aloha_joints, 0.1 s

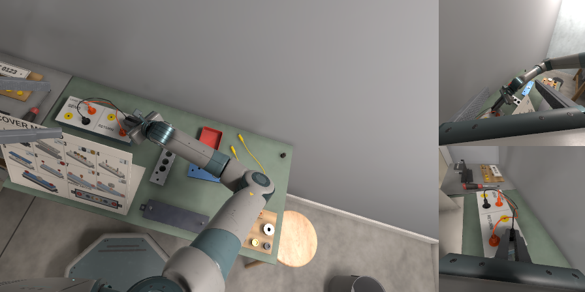R joints 49 40 -74 104 42 -38 20, 659 -69 73, 50 57 -65, 75 -66 0, 13. L joints 47 23 -16 142 -105 90 22, 479 22 451, 33 -85 -42, -90 -41 13, 128. Torso joints 793. Base. Camera 183 -261 983, 38 -17 -91, -2 -98 18
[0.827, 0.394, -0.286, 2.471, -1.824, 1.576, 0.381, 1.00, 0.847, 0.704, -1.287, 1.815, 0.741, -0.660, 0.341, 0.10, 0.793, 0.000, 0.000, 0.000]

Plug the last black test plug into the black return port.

[0.826, 0.395, -0.286, 2.469, -1.824, 1.575, 0.379, 1.00, 0.837, 0.697, -1.290, 1.797, 0.736, -0.647, 0.334, 0.00, 0.793, 0.000, 0.000, 0.000]
